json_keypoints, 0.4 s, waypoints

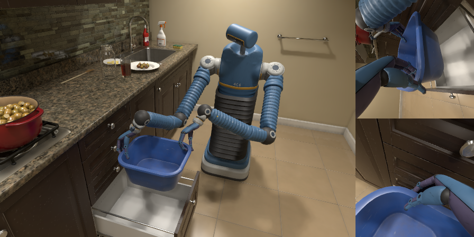R 1003 -506 530, 43 17 -88, -1 -98 -19, 7, tips 14 27 146, 23 49 142, 7 48 142, -11 48 138. L 826 -190 540, 40 19 -90, -54 84 -7, 26, tips 14 -22 146, 22 -61 142, 5 -64 142, -11 -65 138. Camera 1909 70 1335, -84 -26 -47, -31 95 3
{"right": {"points": [951.0, -526.8, 635.8, 1003.1, -493.4, 532.2, 1003.0, -519.5, 527.1], "thumb": [14.5, 26.8, 145.9], "index": [22.6, 48.7, 141.7], "middle": [6.7, 48.2, 142.0], "ring": [-11.2, 48.0, 138.0]}, "left": {"points": [778.8, -212.5, 647.9, 814.0, -171.2, 538.5, 838.9, -209.4, 541.6], "thumb": [14.1, -22.1, 146.3], "index": [22.3, -61.4, 142.0], "middle": [5.5, -64.2, 142.3], "ring": [-10.9, -65.4, 137.5]}}

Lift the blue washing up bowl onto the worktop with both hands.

{"right": {"points": [949.8, -529.2, 736.7, 1001.9, -497.3, 632.9, 1001.9, -516.9, 628.8], "thumb": [15.3, 55.1, 141.9], "index": [19.7, 34.2, 135.3], "middle": [5.7, 38.6, 137.4], "ring": [-10.3, 39.6, 133.6]}, "left": {"points": [780.5, -213.1, 747.1, 818.0, -176.1, 638.2, 835.3, -201.7, 639.8], "thumb": [15.0, -47.1, 143.3], "index": [20.8, -44.9, 135.9], "middle": [5.5, -53.3, 137.3], "ring": [-10.6, -59.8, 135.7]}}
